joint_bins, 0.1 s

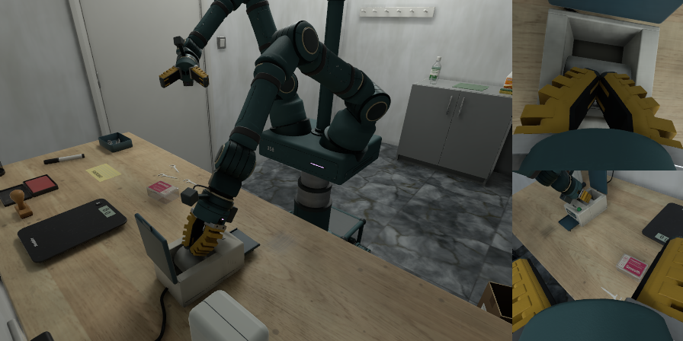R joints 26 -1 5 129 74 48 51, 478 -218 315, 63 68 -36, 73 -68 0, 87. L joints -27 62 -46 83 66 18 125, 750 166 78, 59 -4 -81, -6 -100 0, 0. Torso joints 154. Camera 1019 594 511, -64 -61 -46, -69 73 0

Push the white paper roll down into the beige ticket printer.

128 127 128 129 128 128 128 254 131 120 137 131 133 119 116 1 128
